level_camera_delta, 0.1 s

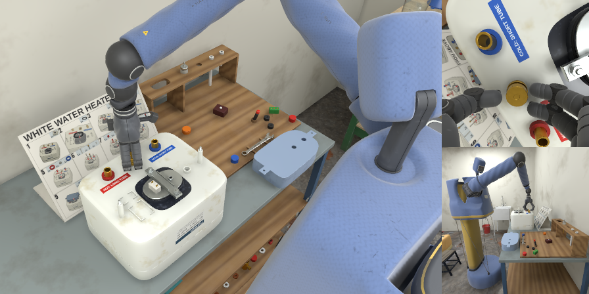R -203 895 857, 0 100 4, 25 4 -97, 36, tips 0 -30 159, 15 28 160, -15 28 160. Base. Camera 1113, 5 70 71, 100 -7 0

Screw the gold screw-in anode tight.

R500500499500450498501t500500500i500500500m500500500 B500500500
